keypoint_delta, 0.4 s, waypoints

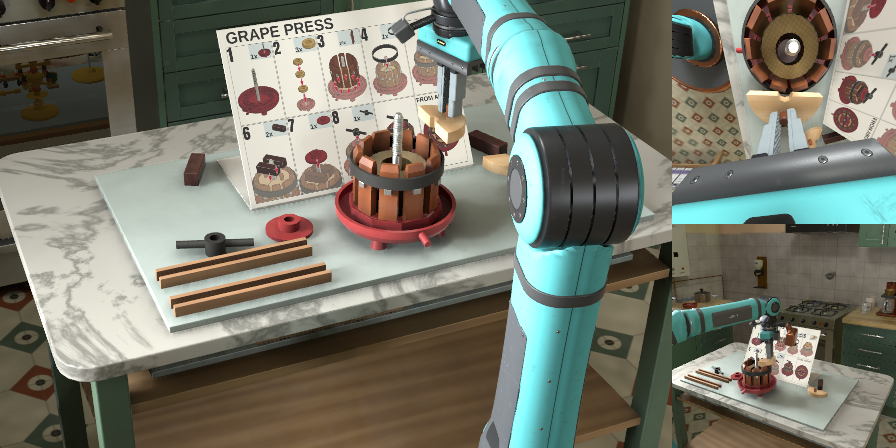R 175 712 1519, 1 100 0, -59 0 80, 11. Camera 914, 0 52 86, 100 -1 0

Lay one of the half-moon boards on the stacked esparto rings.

R463507493490501509503500490
